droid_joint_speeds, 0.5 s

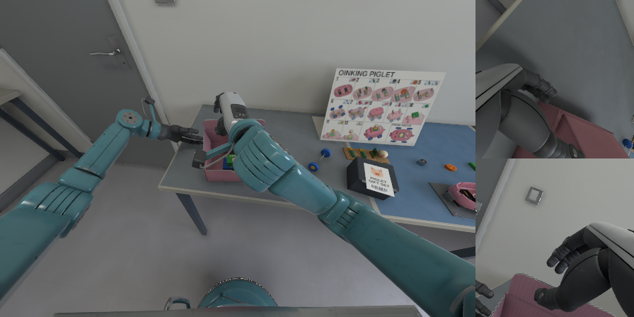R joints 54 7 -55 128 -15 -87 63, 516 42 1038, 60 38 -70, 77 -5 63, 35, tips 15 22 124, 21 71 125, 4 72 125. L joints 60 28 -34 59 92 -71 74, 640 146 873, -7 -99 -9, -50 -4 87, 86, tips 15 4 124, 21 -97 125, 4 -97 125. Torso joints 235. Base. Camera 175 -1 1284, 65 -1 -76, -2 -100 0

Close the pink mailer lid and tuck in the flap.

[0.03, -0.01, 0.00, -0.04, 0.04, 0.03, -0.04, 0.64, 0.000, 0.000, 0.000, 0.000, 0.000, 0.000, 0.000, 0.000, 0.000, 0.07, -0.07, 0.01, -0.18, 0.04, -0.06, -0.10, 0.11, 0.000, 0.000, 0.000, 0.000, 0.000, 0.000, 0.000, 0.000, 0.000, 0.000, 0.000, 0.000, 0.000]
